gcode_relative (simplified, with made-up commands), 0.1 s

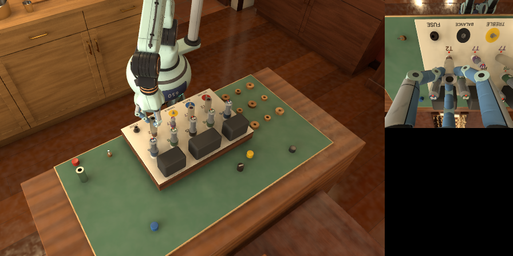R 345 -273 173, 0 0 -100, 51 86 0, 19, tips 0 -16 145, 15 10 145, -15 9 145. Base. Camera 1014 -583 999, -52 38 -77, 57 82 3

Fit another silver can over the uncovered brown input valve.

G91 G1 X-0.5 Y0.2 Z-10.7 A0.0 B0.0 C0.0 S27.7
